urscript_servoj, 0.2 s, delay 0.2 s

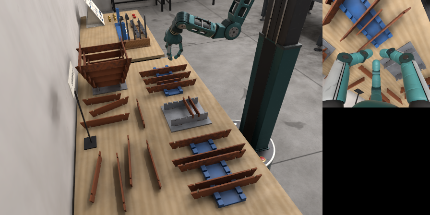R joints 3 13 101 -40 -92 -122, 476 -101 233, 3 -7 -100, -33 94 -8, 18, tips 0 -18 153, 15 9 152, -15 9 153. Torso joints 834. Base. Camera 816 1095 851, -17 -77 -62, -97 25 -5
servoj([0.0504, 0.2283, 1.7576, -0.7031, -1.6106, -2.1261])
rq_move(224)
set_thumb([0.000, -0.018, 0.153])
set_index([0.015, 0.009, 0.152])
set_middle([-0.015, 0.009, 0.153])
set_torso([0.834])
set_base([0.000, 0.000, 0.0000])

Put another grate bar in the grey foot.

servoj([0.1740, 0.3543, 1.6382, -0.7940, -1.7224, -2.0124])
rq_move(223)
set_thumb([0.000, -0.017, 0.152])
set_index([0.015, 0.009, 0.153])
